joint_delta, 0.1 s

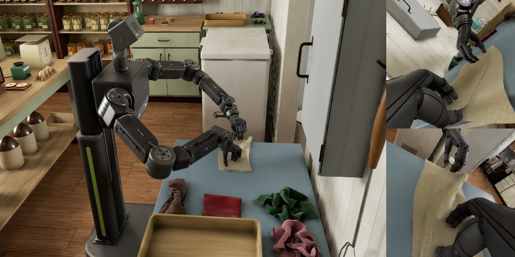R joints 59 42 -72 101 68 -54 -2, 521 -87 773, 0 -1 -100, 55 83 -1, 40, tips 13 13 104, 20 66 105, 5 66 105, -8 34 56, -18 33 49. L joints 72 51 -100 90 -14 20 83, 553 114 778, 22 -45 -86, -38 77 -50, 17, tips 13 -25 105, 20 -55 105, 6 -55 105, -8 -34 55, -18 -33 50. Torso joints 618. Base. Camera 561 -1469 1675, -13 87 -47, 99 13 -3

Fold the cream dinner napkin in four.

R500500500499500500499501t500499500i501499500m500500500r500500500l500500499 L496503503500500503496495t500499500i500501500m500501500r500499500l500500499 B500500500
